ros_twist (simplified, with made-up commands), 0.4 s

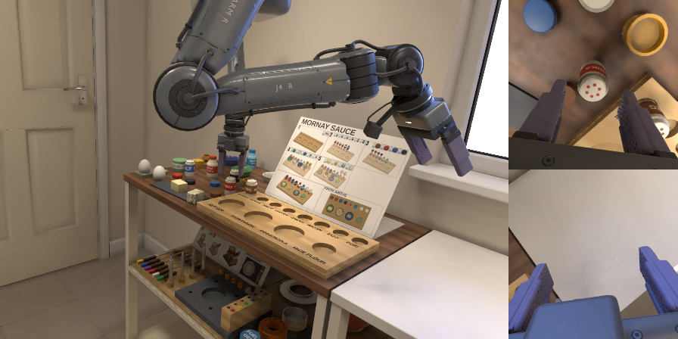R 373 -262 294, 61 -4 -79, 5 -100 9, 94. L 77 348 83, 0 0 -100, 90 -45 0, 56. Base. Camera -137 -888 453, 22 94 -27, 98 -20 9

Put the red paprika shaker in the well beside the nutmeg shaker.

right_twist: {linear: {x: 0.000, y: 0.000, z: 0.000}, angular: {x: 0.00, y: 0.00, z: 0.00}}
right_gripper: {position: 0.094}
left_twist: {linear: {x: 0.000, y: -0.001, z: -0.092}, angular: {x: 0.00, y: 0.00, z: 0.00}}
left_gripper: {position: 0.056}
cmd_vel: {linear: {x: 0.000, y: 0.000}, angular: {z: 0.000}}
